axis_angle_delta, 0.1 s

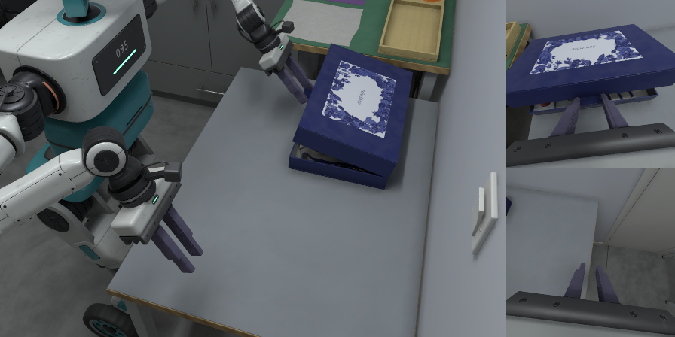R 451 -360 220, 42 1 -91, 0 -100 -1, 26. L 499 314 110, 62 0 -78, 0 -100 0, 50. Base. Camera 717 -773 945, -23 65 -72, 95 32 -1

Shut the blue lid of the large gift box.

right position: 0.1 0.0 -0.1; rotation: -0.13 0.98 -0.14 0.1
left position: -0.4 0.0 -2.8; rotation: 0.00 1.00 -0.02 1.7; gripper: 4.6
base: 0.0 0.0 0.0
